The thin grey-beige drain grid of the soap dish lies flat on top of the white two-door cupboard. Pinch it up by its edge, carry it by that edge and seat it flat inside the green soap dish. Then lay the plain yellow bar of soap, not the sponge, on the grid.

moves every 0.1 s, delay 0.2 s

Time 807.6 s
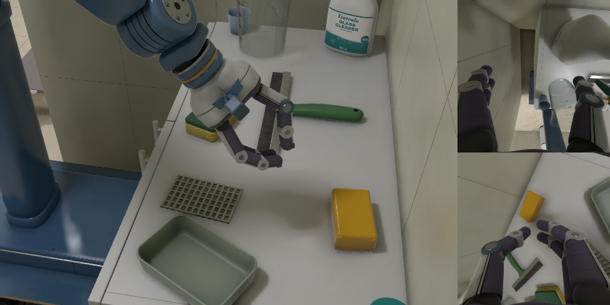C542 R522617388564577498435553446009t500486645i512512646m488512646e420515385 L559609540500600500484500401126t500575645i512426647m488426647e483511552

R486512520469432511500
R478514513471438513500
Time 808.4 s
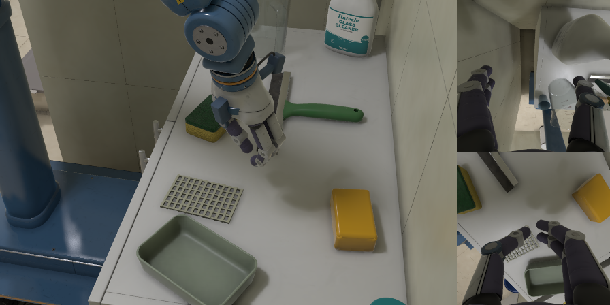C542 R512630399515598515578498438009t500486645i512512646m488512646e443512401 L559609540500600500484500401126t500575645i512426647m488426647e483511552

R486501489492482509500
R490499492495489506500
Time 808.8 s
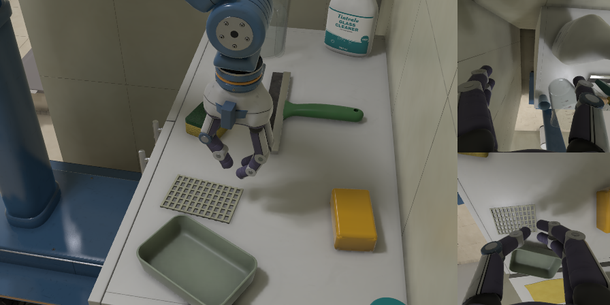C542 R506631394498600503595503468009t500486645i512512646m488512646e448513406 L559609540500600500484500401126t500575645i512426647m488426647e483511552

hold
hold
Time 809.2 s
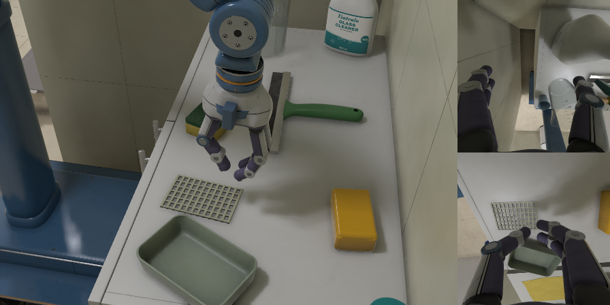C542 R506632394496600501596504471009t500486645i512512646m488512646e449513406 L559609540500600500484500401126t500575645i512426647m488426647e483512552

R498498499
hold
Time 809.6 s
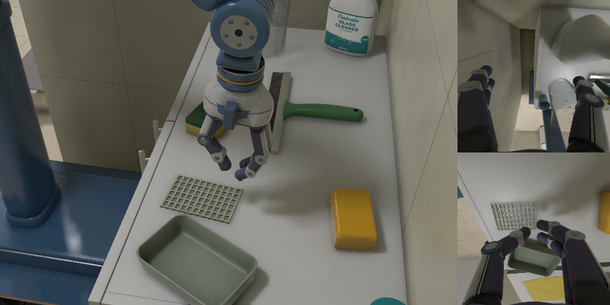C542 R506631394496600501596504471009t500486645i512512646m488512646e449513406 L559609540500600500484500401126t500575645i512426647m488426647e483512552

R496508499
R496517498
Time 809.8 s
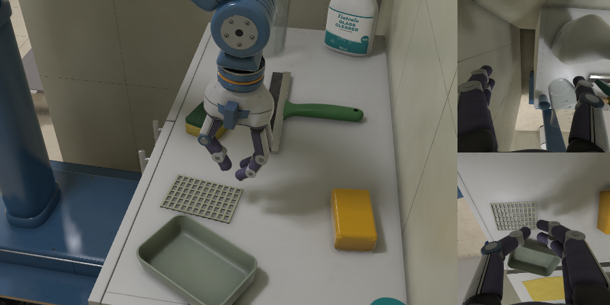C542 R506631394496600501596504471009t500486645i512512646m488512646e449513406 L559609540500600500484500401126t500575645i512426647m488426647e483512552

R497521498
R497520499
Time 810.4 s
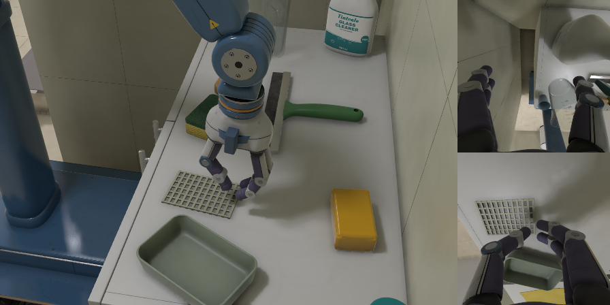C542 R506642394496600502596505471009t500486645i512512646m488512646e454519407 L559609540500600500484500401126t500575645i512426647m488426647e483511552

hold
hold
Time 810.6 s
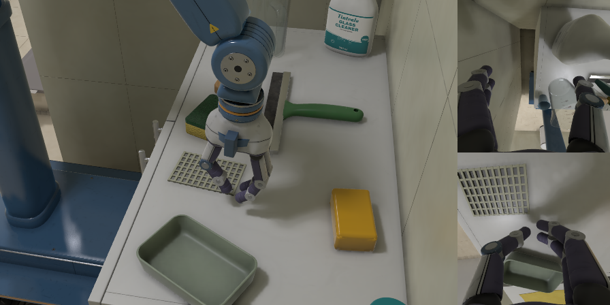C542 R506643394496600501596504471009t500486645i512512646m488512646e454520407 L559609540500600500484500401126t500575645i512426647m488426647e483511552

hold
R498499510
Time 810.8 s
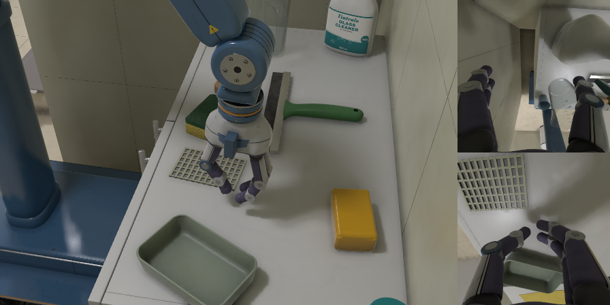C542 R506643394496600501596504471009t500486645i512512646m488512646e455521407 L559609540500600500484500401126t500575645i512426647m488426647e483511552

R499499521
R500499527
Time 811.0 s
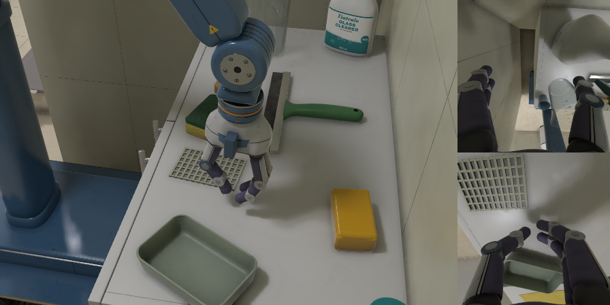C542 R506643394496600502596504471009t500486645i512512646m488512646e454521407 L559609540500600500484500401126t500575645i512426647m488426647e483512552

R500499527
R500499521
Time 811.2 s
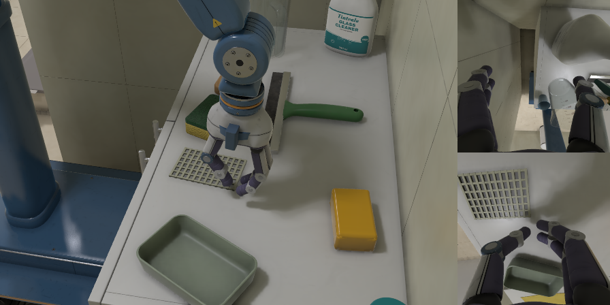C542 R507644399496600501596504471009t500486645i512512646m488512646e456520410 L559609540500600500484500401126t500575645i512426647m488426647e483512552

R499498513
R498499506
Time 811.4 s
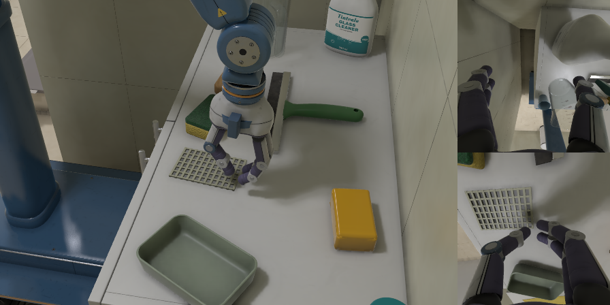C542 R507644405496600501596504471009t500486645i512512646m488512646e458518414 L559609540500600500484500401126t500575645i512426647m488426647e483512552

hold
hold
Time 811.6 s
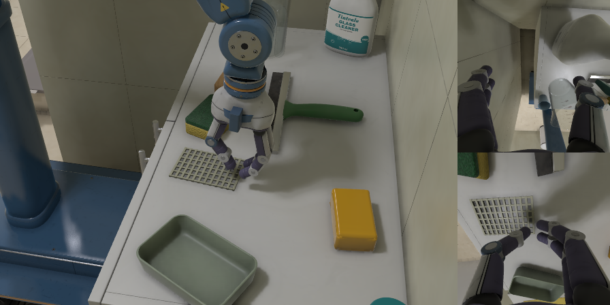C542 R508644408496600501596504471009t500486645i512512646m488512646e459518417 L559609540500600500484500401126t500575645i512426647m488426647e483512552

hold
R497501502
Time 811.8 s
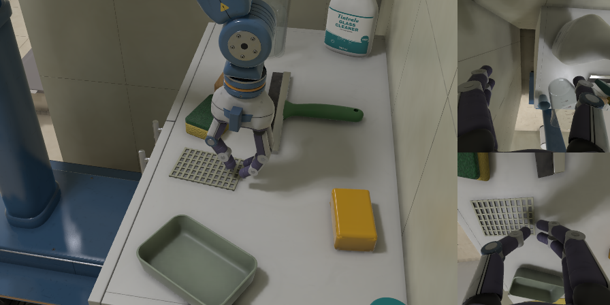C542 R508644408496600501596504471009t500486645i512512646m488512646e460518417 L559609540500600500483500401126t500575645i512426647m488426647e483512552

R498505507
R499508509
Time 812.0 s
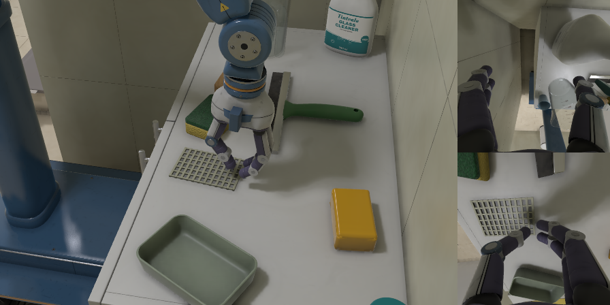C542 R508644408496600501596504471009t500486645i512512646m488512646e460518417 L559609540500600500483500401126t500575645i512426647m488426647e483512552

R499509506
R498507503
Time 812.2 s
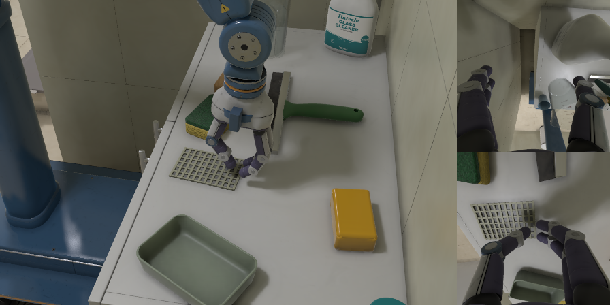C542 R508645410496600501595505471009t500486645i512512646m488512646e460518418 L559609540500600500484500401126t500575645i512426647m488426647e483512552

R497504500
R497503499
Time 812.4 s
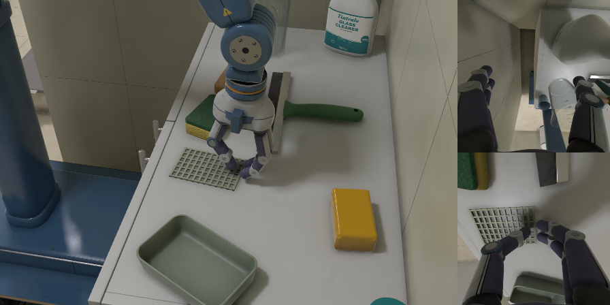C542 R508648411496600501595505471009t500486645i512512646m488512646e462520420 L559609540500600500484500401126t500575645i512426647m488426647e483512552

R497502499
R497502499
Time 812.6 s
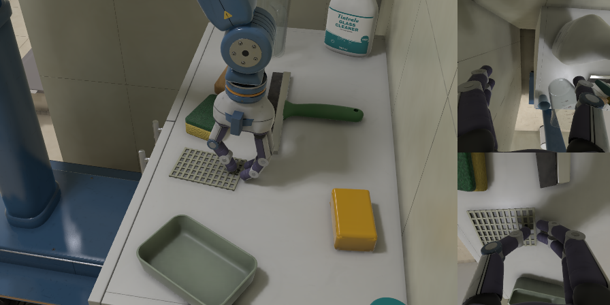C542 R508649411496600501595505471009t500486645i512512646m488512646e463521420 L559609540500600500484500401126t500575645i512426647m488426647e483512552

R497502499
Rt500504501i500495500m500495500
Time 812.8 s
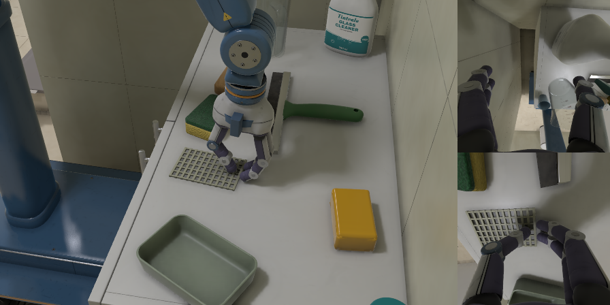C542 R508649411496600501595504471008t500487645i512512646m488512646e463521420 L559609540500600500484500401126t500575645i512426647m488426647e483511552

Rt500503501
Rt500503501i500495500m500495500
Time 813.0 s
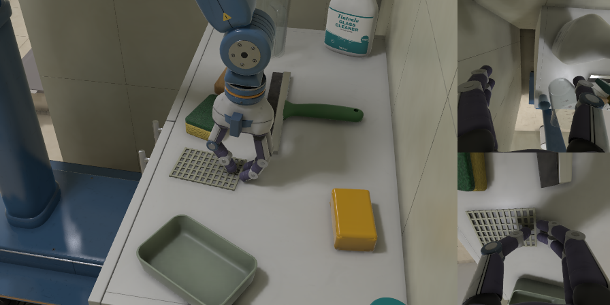C542 R508649411496600501596504471008t500487645i512512647m488512647e463521420 L559609540500600500484500401126t500575645i512426647m488426647e483511552

Rt500504500i500495500m500495500
Rt500505500
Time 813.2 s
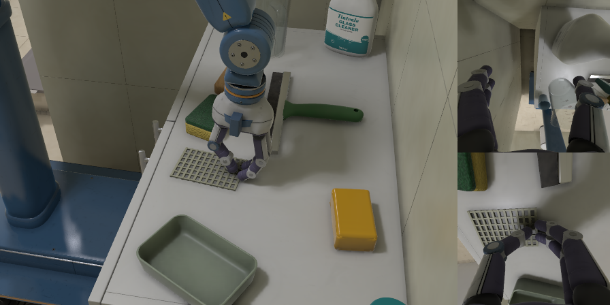C542 R508649412496600501595505471002t500490645i512509647m488509647e463521420 L559609540500600500484500401126t500575645i512426647m488426647e483512552

Rt500503500i500499500m500499500
Rt500505497i500495497m500495497
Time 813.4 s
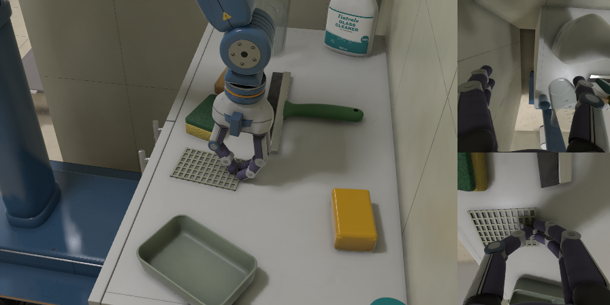C542 R508649411496600501596504471000t500491646i512507647m488508647e463521420 L559609540500600500484500401126t500575645i512426647m488426647e483512552

Rt500510494i500491495m500491495
Rt500514491i500487493m500487493
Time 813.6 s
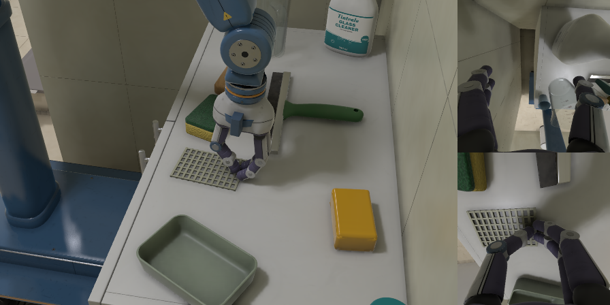C542 R508649411496600501596504471000t500493645i512507647m488507647e463521420 L559609540500600500484500401126t500575645i512426647m488426647e483512552

Rt500515492i500487494m500487494
hold
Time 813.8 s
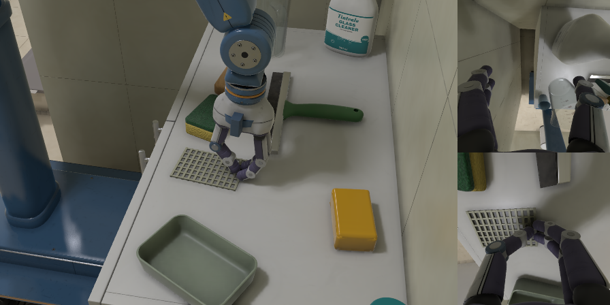C542 R508649411496600501596504471000t500492645i512507646m488507646e463521420 L559609540500600500484500401126t500575645i512426647m488426647e483512552

R497497500500500500500
R497494499
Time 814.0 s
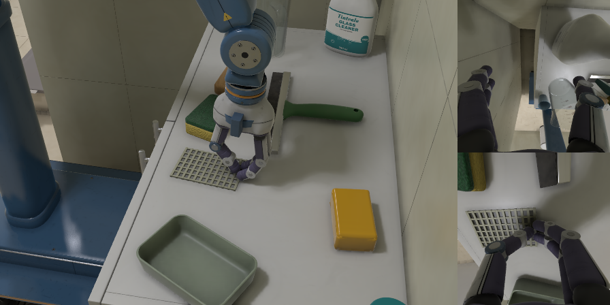C542 R508649411496600501596504471000t500492644i512507646m488507646e463521420 L559609540500600500484500401126t500575645i512426647m488426647e483512552

R497486498
R496477498
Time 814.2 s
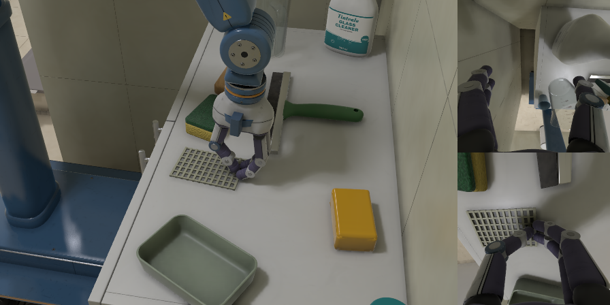C542 R508649412496600502596504471000t500492645i512506646m488506646e463521420 L559609540500600500484500401126t500575645i512426647m488426647e483512552

R496470492499501500500
R495467481499504499500
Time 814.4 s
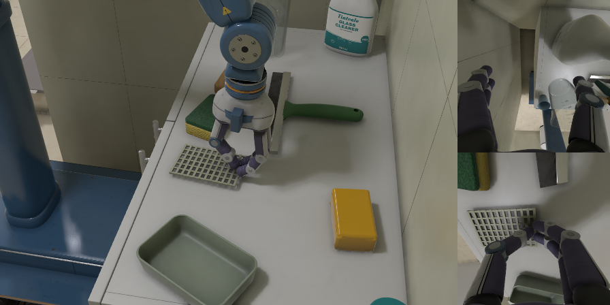C542 R508646411496600502596504471000t500492645i512506646m488506646e462519420 L559609540500600500484500401126t500575645i512426647m488426647e483512552

R492473466498507499500
R490485452498509499500
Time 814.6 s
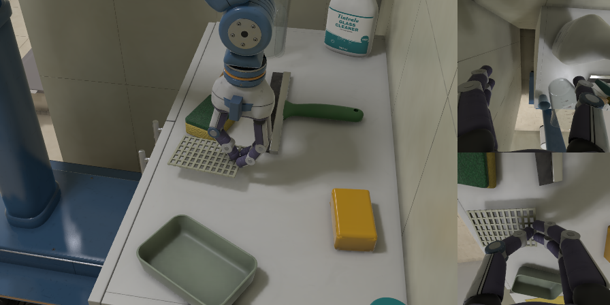C542 R508639409497600501595504470000t500492645i512506646m488506646e459515419 L559609540500600500484500401126t500575645i512426647m488426647e483512552

R489495444498510498500
R488499441497511498500
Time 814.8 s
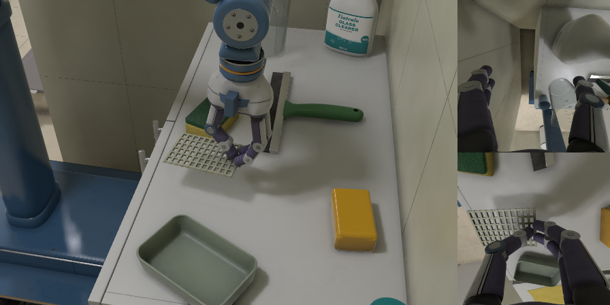C542 R507634402498600501594502465000t500492645i512506646m488506646e454512413 L559609540500600500484500401126t500575645i512426647m488426647e483512553

R488500443497511498500
R488500447497510498500
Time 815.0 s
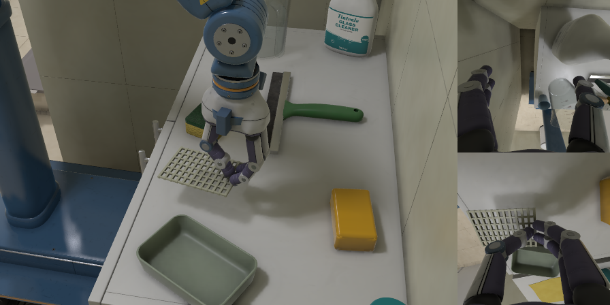C542 R505634390500600500591500458000t500492645i512506646m488506646e448514405 L559609540500600500484500401126t500575645i512426647m488426647e483512553

R488500451497510498500
R489500457498509499500
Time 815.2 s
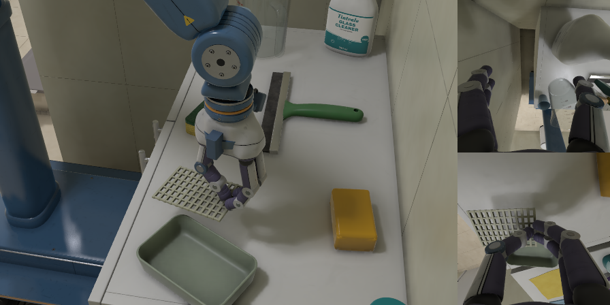C542 R504634378502600499587498451000t500492645i512506646m488506646e444517398 L559609540500600500484500401126t500575645i512426647m488426647e483512553

R490499464498507499500
R492498472498505499500
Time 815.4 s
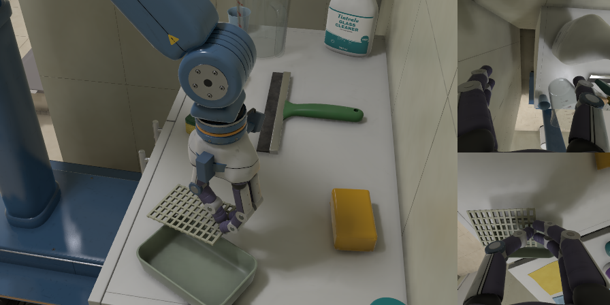C542 R503635368503600498584496445000t500492645i512506646m488506646e441520394 L559609540500600500484500401126t500575645i512426647m488426647e483512553

R493498478498504499500
R493498484499504499500
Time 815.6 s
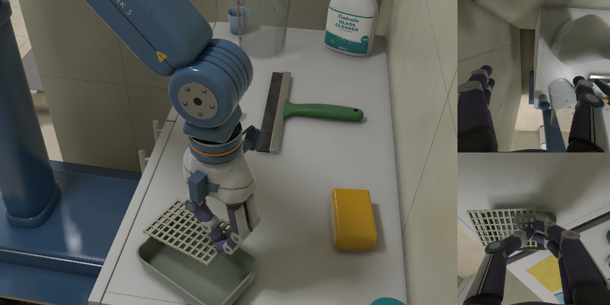C542 R502635361504600497581495442000t500492645i512506646m488506646e439523391 L559609540500600500484500401126t500575645i512426647m488426647e483512553

R494498491
R494498496
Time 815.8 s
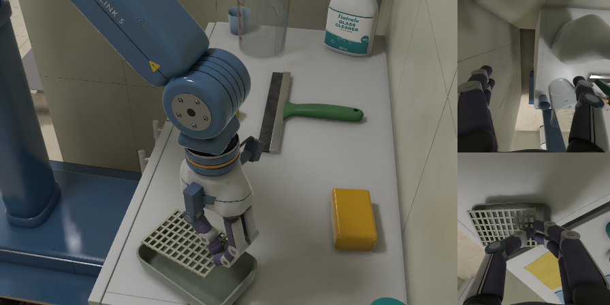C542 R502635357505600497580494440000t500492645i512506646m488506646e438525390 L559609540500600500484500401126t500575645i512426647m488426647e483512553

hold
hold
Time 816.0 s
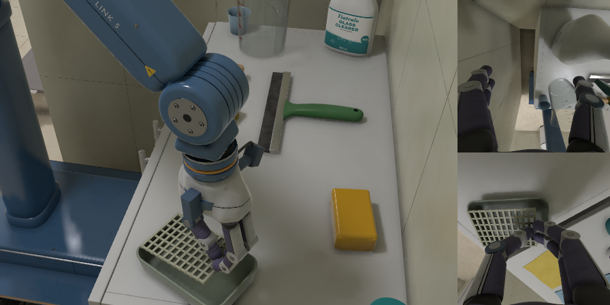C542 R501635356505600497579494439000t500492645i512506646m488506646e438525389 L559609540500600500484500401126t500575645i512426647m488426647e483512553

hold
hold
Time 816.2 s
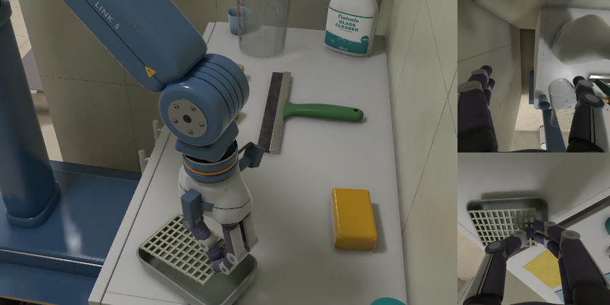C542 R501635355505600497579494439000t500492645i512506646m488506646e438526389 L559609540500600500484500401126t500575645i512426647m488426647e483512552

R495502500500501501500
R496507500500501502500
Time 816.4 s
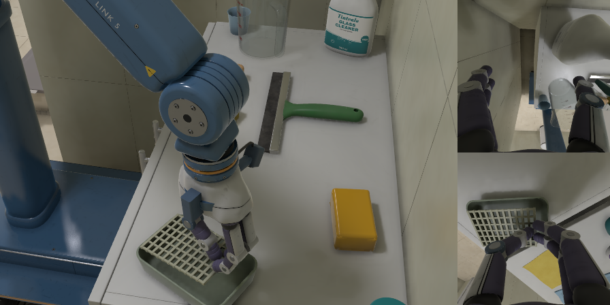C542 R501635355505600496579494439000t500492645i512506646m488506646e438526389 L559609540500600500484500401126t500575645i512426647m488426647e483512552

R497512500
R496514501
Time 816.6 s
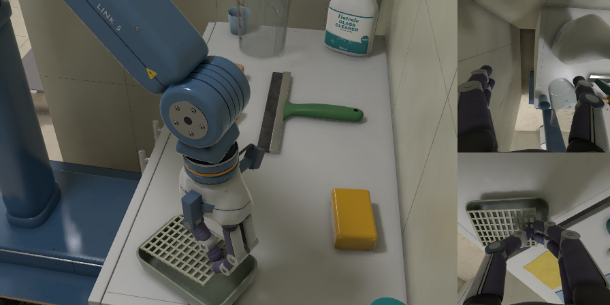C542 R501636355504600497579495439000t500492645i512506646m488506646e438526389 L559609540500600500484500401126t500575645i512426647m488426647e483512552

R495513501
R494510500
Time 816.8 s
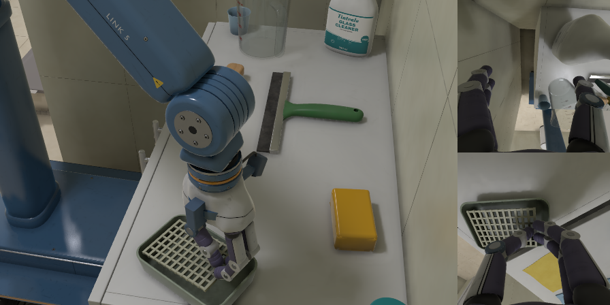C542 R502639355504600497579495439000t500492645i512506646m488506646e441528390 L559609540500600500484500401126t500575645i512426647m488426647e483512552

R494507499
R495504500t500515492
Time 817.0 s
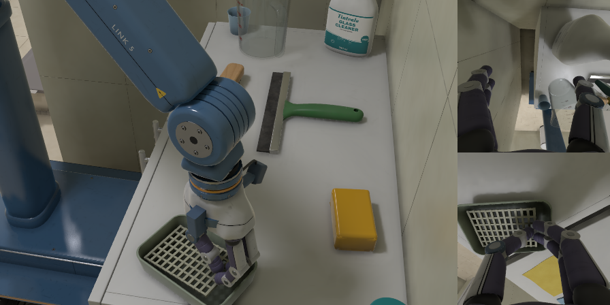C542 R502643356503600497579495439000t500492645i512506646m488506646e442530391 L559609540500600500484500401126t500575645i512426647m488426647e483511552

Rt500511495i500492496m500492496
R495498500t500502499i500499499m500499499
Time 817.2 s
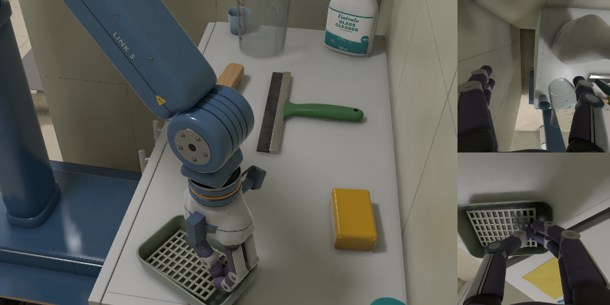C542 R502644355504600497579495439000t500492645i512506646m488506646e443531391 L559609540500600500483500401126t500575645i512426647m488426647e483511552

Rt500496500i500505500m500505500
Rt500495501i500506501
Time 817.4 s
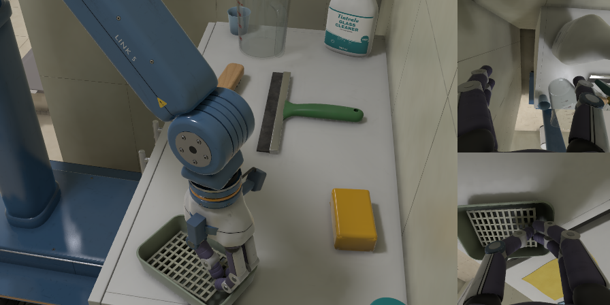C542 R502645356504600497579495439000t500492645i512506646m488506646e444532391 L559609540500600500484500401126t500575645i512426647m488426647e483511552

Ri500506501m500506501
Ri500503501m500503501
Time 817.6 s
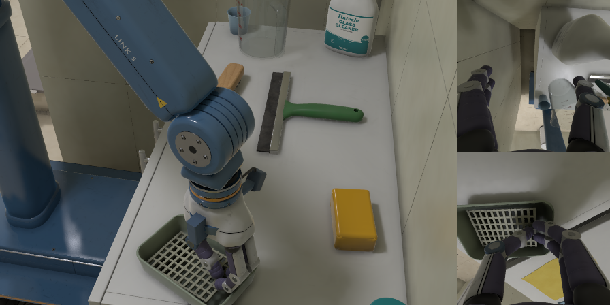C542 R502645356504600497579495439000t500491644i512508646m488508646e444532391 L559609540500600500484500401126t500575645i512426647m488426647e483512552

Ri500501500
hold
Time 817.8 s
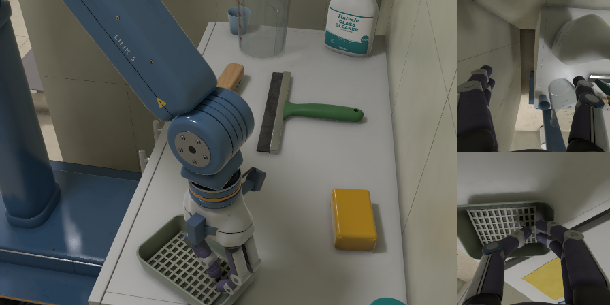C542 R502645356504600497579495439007t500487645i512511647m488511646e444532391 L559609540500600500484500401126t500575645i512426647m488426647e483512552

hold
R494491501
R493483503500501500500t500494500i500506500m500505500
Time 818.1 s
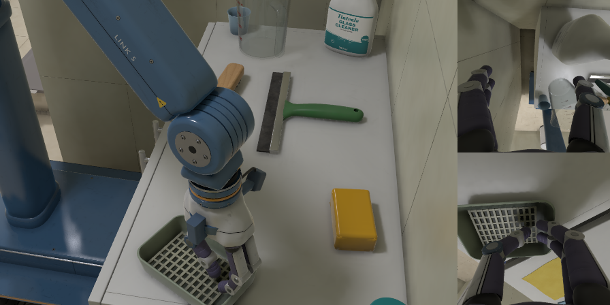C542 R502645356504600497579495439008t500487646i512512647m488512647e444532391 L559609540500600500484500401126t500575645i512426647m488426647e483512552

R496476506500504500500t500483500i500518500m500517500
R501474509500507499500t500472500i500528500m500528500
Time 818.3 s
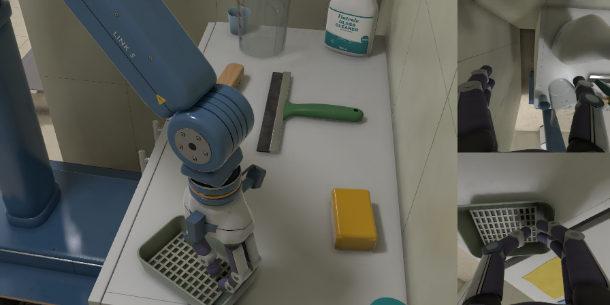C542 R502643356504600497579495439008t500487646i512512647m488512647e443531391 L559609540500600500484500401126t500575645i512426647m488426647e483512552

R510480512500511498500t500465500i500534501m500536500
R518489514501515497500t500461499i500538499m500539499
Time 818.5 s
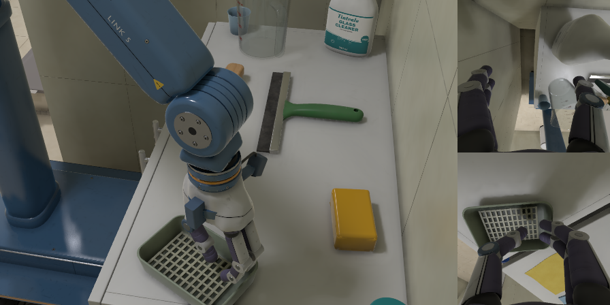C542 R502638357504600497577495436027t500477646i512521647m488521647e441528390 L559609540500600500484500401126t500575645i512426647m488426647e483512552

R524496516501517497500t500472499i500529499m500529499
R524500516502517496500t500483499
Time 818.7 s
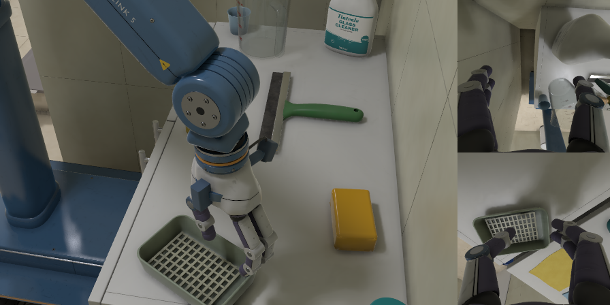C542 R506635360506600497571494430070t500455646i512542648m488543648e441525391 L559609540500600500484500401126t500575645i512426647m488426647e483512552

R525501516502517496500
R524500515502517496500
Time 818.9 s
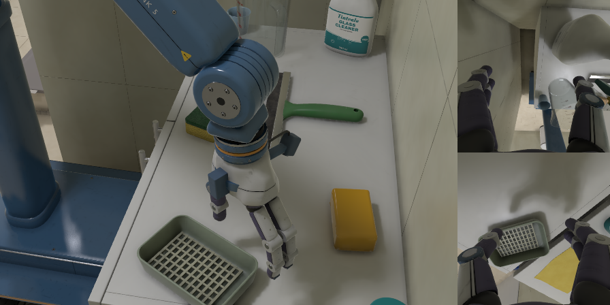C542 R512635364508600497562493421108t500436646i512561647m488562647e445525395 L559609540500600500484500401126t500575645i512426647m488426647e483512552

R525500516502517496500
R525500516502517495500t500501500
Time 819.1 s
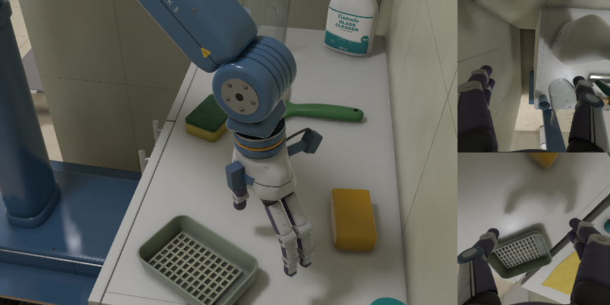C542 R518636367510599498551493415115t500433646i512565647m488565647e449526398 L559609540500600500484500401126t500575645i512426647m488426647e483511552

R525501516502517495500
R524501515502517496500
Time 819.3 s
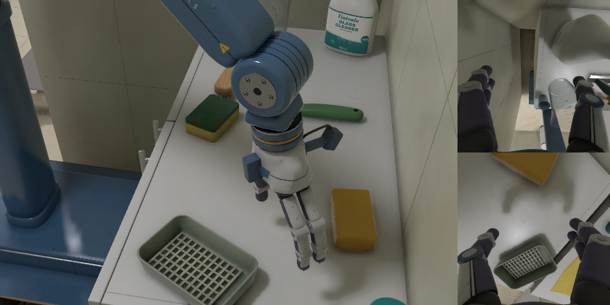C542 R525636371513599498540493409115t500432646i512565647m488565647e453528402 L559609540500600500484500401126t500575645i512426647m488426647e483511552

R524500515503517496500
R523500515503516496500
